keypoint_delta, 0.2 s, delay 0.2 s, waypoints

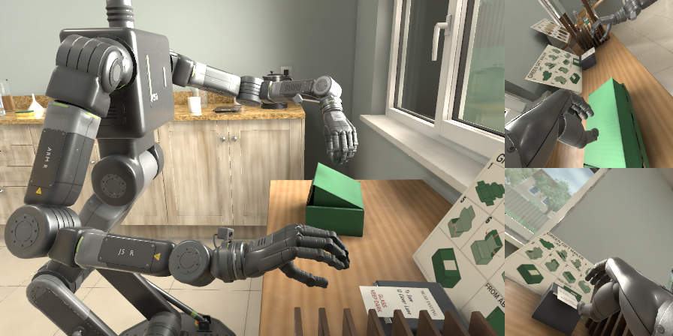R 117 325 495, 86 50 -9, 50 -86 -6, 43, tips 15 17 124, 21 76 125, 4 76 126, -13 76 122, -28 78 109. L 232 280 995, 0 100 -5, -16 5 99, 25, tips 15 -28 125, 21 -67 126, 4 -70 125, -12 -68 122, -28 -69 109. Base. Camera 1216, -1 29 96, 100 3 0

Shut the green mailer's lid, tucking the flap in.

R500500500498504500503496500t500500500i500500500m500500500l501501499 L509496503505500494495500502t500500499i500502500m500502500r500502500l500501500 B500500500
